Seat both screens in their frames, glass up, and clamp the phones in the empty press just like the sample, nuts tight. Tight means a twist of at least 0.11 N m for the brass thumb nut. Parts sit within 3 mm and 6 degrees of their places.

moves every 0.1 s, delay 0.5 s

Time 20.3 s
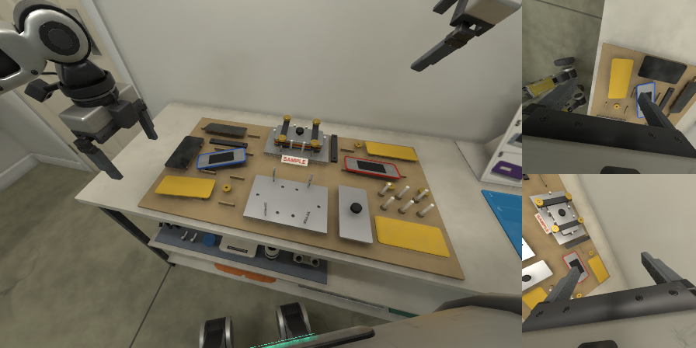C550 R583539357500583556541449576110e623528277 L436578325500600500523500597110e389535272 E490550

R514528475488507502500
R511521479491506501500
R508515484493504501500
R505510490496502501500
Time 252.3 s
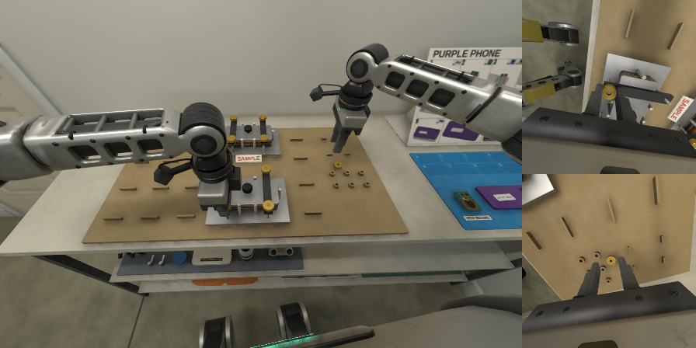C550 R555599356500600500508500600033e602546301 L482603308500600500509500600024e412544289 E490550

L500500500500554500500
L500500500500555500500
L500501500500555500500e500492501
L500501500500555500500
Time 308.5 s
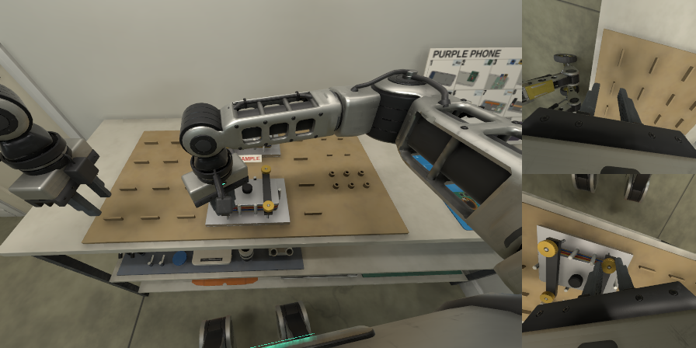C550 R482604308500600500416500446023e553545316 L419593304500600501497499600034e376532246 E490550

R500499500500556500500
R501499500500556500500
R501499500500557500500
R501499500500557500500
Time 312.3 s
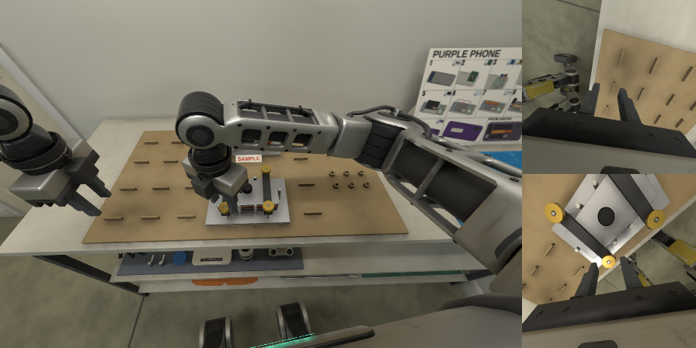C550 R482599308500600500591500459039e553558313 L419593304500600501497499600034e376532246 E490550

R514500517500446499500
R514500517500446500500
R514500517500447500500
R514500517500447500500
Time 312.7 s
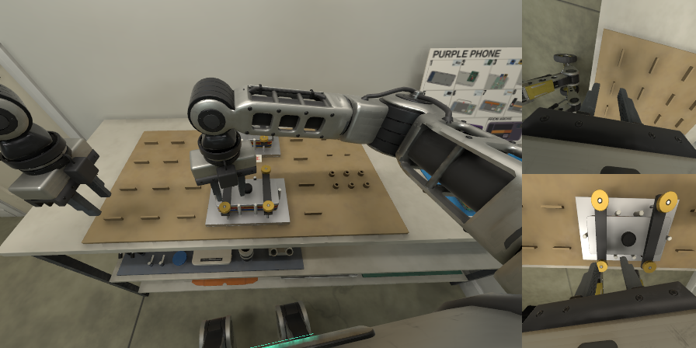C550 R486597313500600500593500538039e557551315 L419592304500600501497499600034e376532246 E490550

R514500517500446500500e513491500
R514500517500446500500e512490500
R514500517500447500500
R514500517500447500500
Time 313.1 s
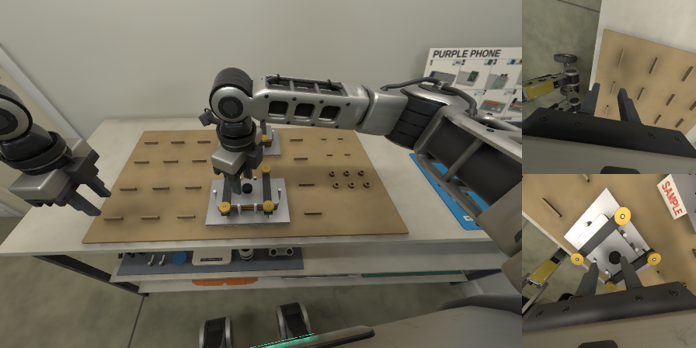C550 R492596321500600500536500593039e563548316 L419592304500600501497499600034e376532246 E490550

R514500516501446500500
R513501515501446500500
R510503512500447500500
R507505508500447500500e503495500
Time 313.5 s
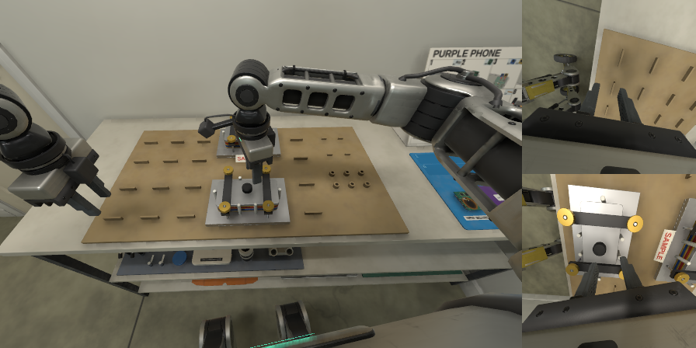C550 R499596328500600499457500590039e569544316 L419592304500600501497499600034e376532246 E490550

R503507504500446500500
R500509501500448500500
R500511500500450500500
R500509500500459500500
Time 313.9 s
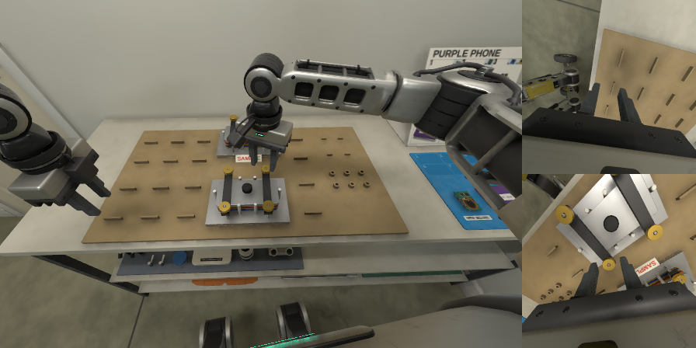C550 R504597335500600500405500530039e573543315 L419592304500600501497499600034e376532246 E490550

R500507500500472500500
R500504500500484500500
hold
R500500500501499500479
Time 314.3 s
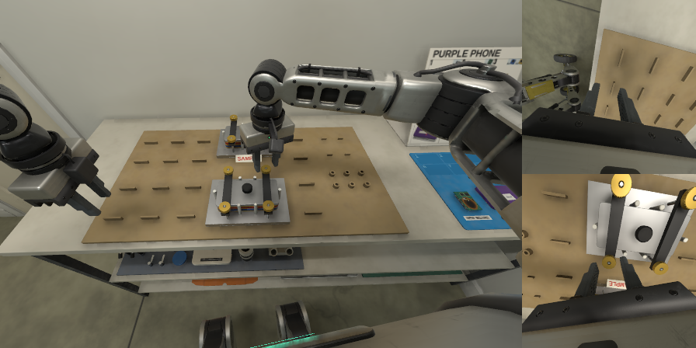C550 R506600337500600499412500453039e574542315 L419592304500600501497499600034e376532246 E490550

hold
hold
R500500500
hold
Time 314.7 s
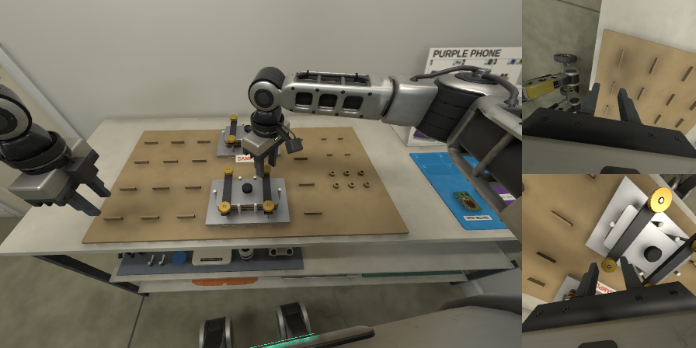C550 R506603337500600499435500424039e574544315 L419592304500600501497499600034e376532246 E490550

R500500500500501500492
hold
hold
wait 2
R500501500
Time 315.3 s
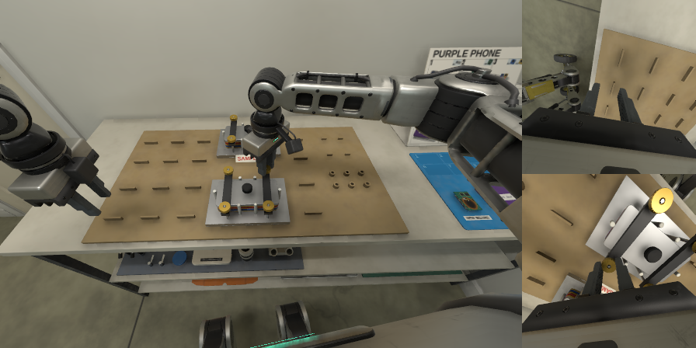C550 R506603337500600500436500423024e574544315 L419592304500600501497499600034e376532246 E490550

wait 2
R500501500500523500500
R500501500500546501500e500500500
R500501500500554501500
R500501500500555500500
R500501500499556500500
R500501500500556500500
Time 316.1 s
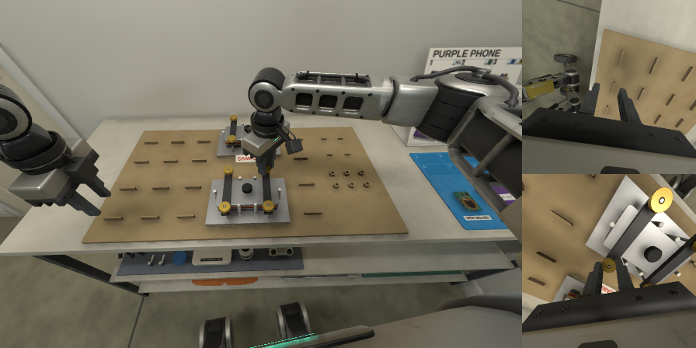C550 R506603337500600500432500427023e574544315 L419592304500600501497499600034e376532246 E490550

R500501500500555500500
R500501500500555500500e501504499
R500501500500555500500
R500501500500555500500
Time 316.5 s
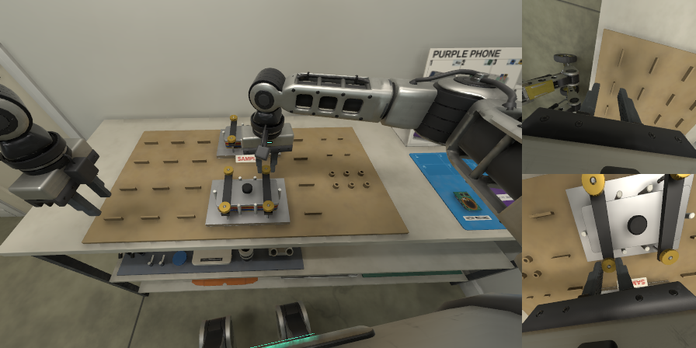C550 R506603337500600500400500500023e574545315 L419592304500600501497499600034e376532246 E490550

R500501500500555500500e501503499
R501501500500555500500
R501501500500556500500
R501501500500556500500
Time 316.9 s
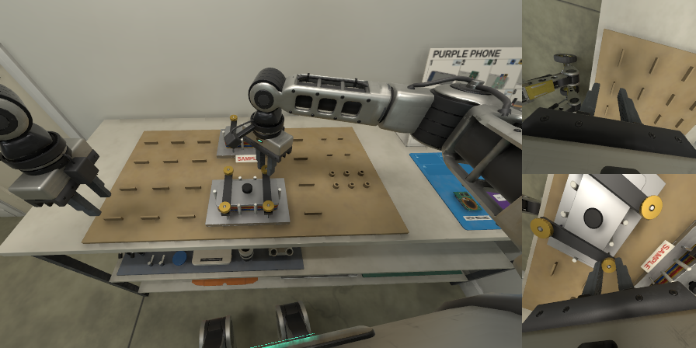C550 R506603337500600500434500575023e574547314 L419592304500600501497499600034e376532246 E490550

R500501500500555500500
R500501500500555500500e500504499
R500501500500555500500
R501501500500555500500
